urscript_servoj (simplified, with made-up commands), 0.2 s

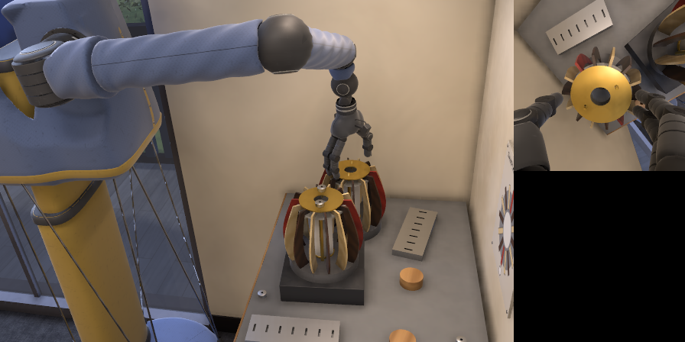R joints 98 8 -112 92 -65 4 -50, 762 127 243, 5 6 -100, -72 -69 -8, 124, tips 0 -75 177, 15 72 179, -15 72 179. Torso joints 888. Base. Camera 779 -1311 1071, -19 84 -51, 98 16 -10
servoj([1.7038, 0.1398, -1.9626, 1.5993, -1.1289, 0.0698, -0.8763])
rq_move(48)
set_thumb([0.000, -0.075, 0.177])
set_index([0.015, 0.072, 0.179])
set_middle([-0.015, 0.072, 0.179])
set_torso([0.888])
set_base([0.000, 0.000, 0.0000])

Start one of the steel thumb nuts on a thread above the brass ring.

servoj([1.7197, 0.1427, -1.9507, 1.6055, -1.1432, 0.0853, -0.8732])
set_thumb([0.000, -0.074, 0.177])
set_middle([-0.015, 0.071, 0.179])
set_base([0.000, 0.000, -0.0006])
